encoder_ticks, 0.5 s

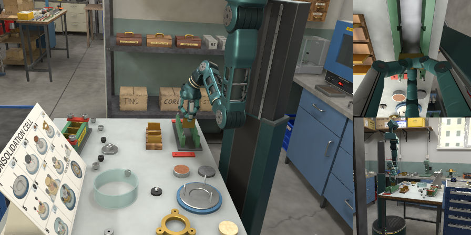R joints 116 -9 130 29 -94 139, 13 -257 956, 0 4 -100, -41 91 3, 2, tips 0 -6 149, 6 3 150, -13 8 153. Torso joints 794. Base. Camera 935 611 1538, -63 -65 -42, -74 67 7
3365,1942,3523,2377,982,3633,2,0,-6,149,6,3,150,-13,8,153,794,0,0,2048

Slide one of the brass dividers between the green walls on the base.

3359,1938,3498,2369,1004,3626,34,0,18,132,-25,-15,121,25,-14,119,794,0,0,2048
